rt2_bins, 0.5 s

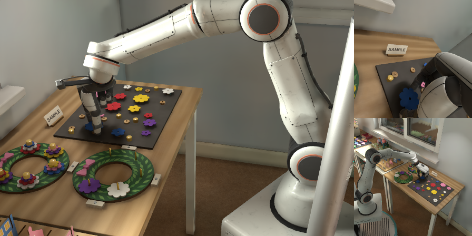R 654 249 42, 1 0 -100, 95 -30 1, 32, tips 21 28 177, 21 101 179, 9 62 99, -14 58 88, -31 57 80. Base. Camera -297 754 683, 64 -57 -52, -67 -74 -2

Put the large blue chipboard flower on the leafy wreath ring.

0 71 133 165 127 129 130 223 128 128 128 128 128 128 128 128 128 128 128 128 128 128 128 128 128 128
